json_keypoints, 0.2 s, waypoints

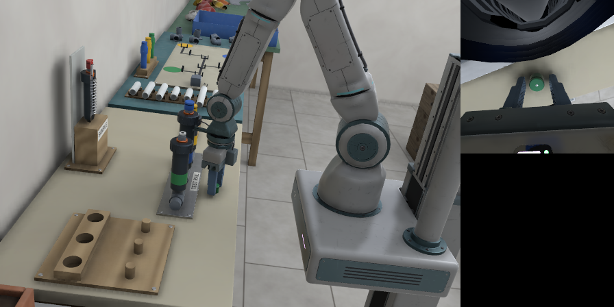R 376 -87 836, 0 0 -100, -31 -95 0, 38. Camera 390 1003 1469, -3 -90 -44, -99 -2 12
{"arm": {"points": [376.2, -86.9, 956.2, 384.7, -59.1, 836.2, 366.6, -114.6, 836.3]}}

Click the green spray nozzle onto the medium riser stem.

{"arm": {"points": [376.3, -86.9, 956.0, 380.8, -71.5, 836.0, 370.8, -102.2, 836.1]}}
